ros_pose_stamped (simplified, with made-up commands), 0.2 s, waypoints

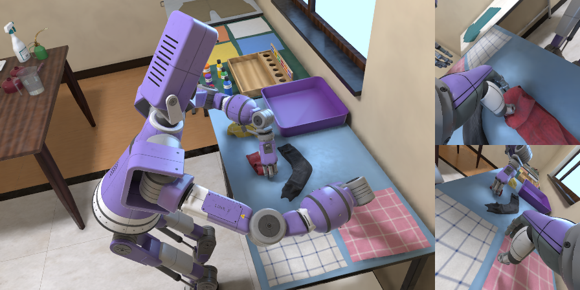R 585 -109 854, 0 0 -100, -17 99 0, 48, tips 15 15 124, 21 78 126, 4 79 125, -12 79 122. L 397 175 782, 3 14 -99, -4 99 14, 28, tips 15 -25 124, 21 -69 125, 4 -69 125, -12 -64 122. Base. Camera 302 -881 1876, -6 75 -66, 99 -3 -13
right_pose: {position: {x: 0.5847, y: -0.1086, z: 0.8541}, orientation: {x: -0.084, y: 0.996, z: 0.000, w: 0.001}}
right_gripper: {position: 0.0478}
right_thumb: {thumb_x: 0.0152, thumb_y: 0.0154, thumb_z: 0.1244}
right_index: {index_x: 0.0210, index_y: 0.0779, index_z: 0.1255}
right_middle: {middle_x: 0.0040, middle_y: 0.0785, middle_z: 0.1252}
right_ring: {ring_x: -0.0123, ring_y: 0.0786, ring_z: 0.1219}
left_pose: {position: {x: 0.3973, y: 0.1753, z: 0.7819}, orientation: {x: -0.021, y: 0.997, z: 0.071, w: 0.015}}
left_gripper: {position: 0.0285}
left_thumb: {thumb_x: 0.0153, thumb_y: -0.0253, thumb_z: 0.1239}
left_index: {index_x: 0.0212, index_y: -0.0686, index_z: 0.1253}
left_middle: {middle_x: 0.0042, middle_y: -0.0691, middle_z: 0.1250}
left_ring: {ring_x: -0.0125, ring_y: -0.0641, ring_z: 0.1218}
base: {forward: 0.0000, left: 0.0000, turn_left: 0.000}

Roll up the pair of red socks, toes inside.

right_pose: {position: {x: 0.5848, y: -0.1085, z: 0.8541}, orientation: {x: -0.084, y: 0.996, z: 0.000, w: 0.001}}
right_gripper: {position: 0.0483}
right_thumb: {thumb_x: 0.0154, thumb_y: 0.0153, thumb_z: 0.1244}
right_index: {index_x: 0.0210, index_y: 0.0781, index_z: 0.1255}
right_middle: {middle_x: 0.0041, middle_y: 0.0788, middle_z: 0.1250}
right_ring: {ring_x: -0.0123, ring_y: 0.0787, ring_z: 0.1219}
left_pose: {position: {x: 0.3964, y: 0.1764, z: 0.7805}, orientation: {x: -0.020, y: 0.997, z: 0.073, w: 0.013}}
left_gripper: {position: 0.0290}
left_thumb: {thumb_x: 0.0153, thumb_y: -0.0247, thumb_z: 0.1245}
left_index: {index_x: 0.0212, index_y: -0.0679, index_z: 0.1256}
left_middle: {middle_x: 0.0042, middle_y: -0.0689, middle_z: 0.1250}
left_ring: {ring_x: -0.0125, ring_y: -0.0647, ring_z: 0.1218}
